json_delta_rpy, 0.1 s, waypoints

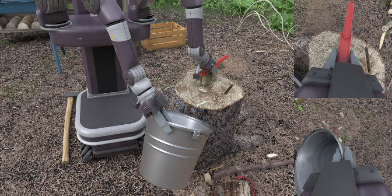R 534 184 496, 58 43 -69, 69 -71 13, 14. L 146 528 488, -39 59 -71, 84 55 0, 40. Camera 1077 -19 1024, -80 18 -57, 22 98 0

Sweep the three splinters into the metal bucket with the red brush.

{"right": {"position": {"x": -1.2, "y": 0.6, "z": 2.9}, "rotation": {"roll": 0.9, "pitch": 1.0, "yaw": -0.2}, "grip": 0.00}, "left": {"position": {"x": -2.7, "y": -5.0, "z": 0.4}, "rotation": {"roll": 0.2, "pitch": 0.0, "yaw": -10.9}, "grip": 0.32}}
